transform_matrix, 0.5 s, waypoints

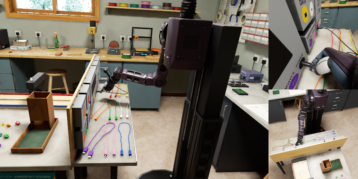R 454 -356 75, 64 24 -73, -3 -94 -34, 0, tips 10 36 103, 13 47 106, 5 38 53, -9 36 47, -18 35 43. Base. Camera 357 910 611, -10 -92 -38, -100 8 6
matrix: 0.772 -0.034 0.635 0.454 -0.239 -0.941 0.240 -0.356 0.590 -0.337 -0.734 0.075; gripper: 0.000; thumb: 0.010 0.036 0.103; index: 0.013 0.047 0.106; middle: 0.005 0.038 0.053; ring: -0.009 0.036 0.047; little: -0.018 0.035 0.043
base: 0.000 0.000 0.000

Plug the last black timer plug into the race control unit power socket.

matrix: 0.765 -0.021 0.644 0.454 -0.232 -0.941 0.245 -0.356 0.601 -0.337 -0.724 0.077; thumb: 0.014 0.049 0.099; index: 0.017 0.029 0.099; ring: -0.009 0.035 0.048
base: 0.000 0.000 0.001
